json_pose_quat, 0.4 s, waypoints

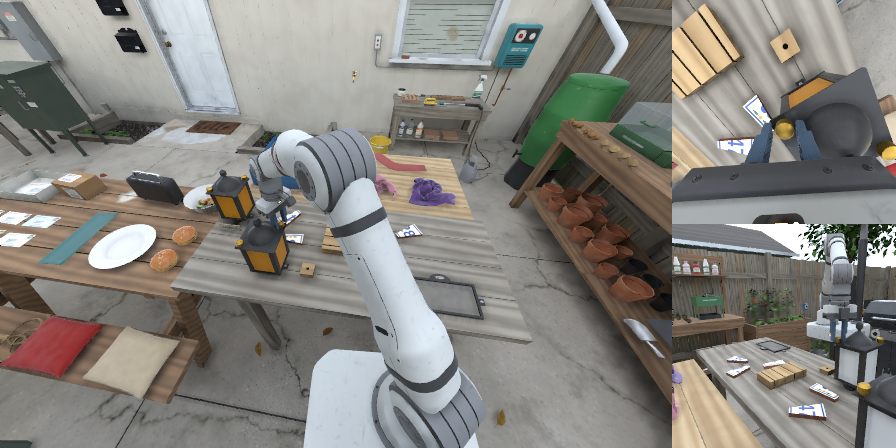R 539 389 197, 1 0 -100, -85 52 -1, 30. Base. Camera 5 156 760, 69 5 -72, 7 -100 0
{"arm": {"position": [0.539, 0.389, 0.197], "rotation": [0.003, -0.489, 0.872, -0.002], "gripper": 0.030}, "base": [0.000, 0.000, 0.000]}

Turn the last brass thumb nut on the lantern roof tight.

{"arm": {"position": [0.538, 0.389, 0.197], "rotation": [0.000, -0.799, 0.602, -0.001], "gripper": 0.031}}
